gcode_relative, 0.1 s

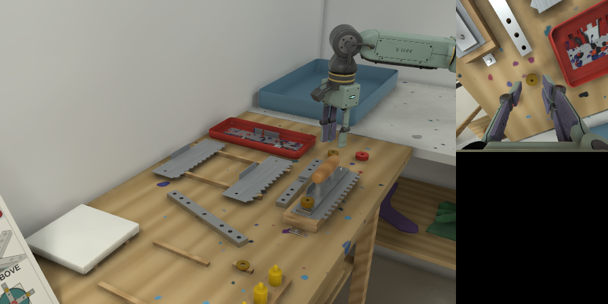R 680 -95 876, 0 0 -100, 97 -23 0, 38. Base. Camera 67 890 1366, 65 -63 -43, -70 -71 0

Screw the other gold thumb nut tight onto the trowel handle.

G91 G1 X0.1 Y-0.2 Z-9.2 A0.0 B0.0 C0.0 S38.3
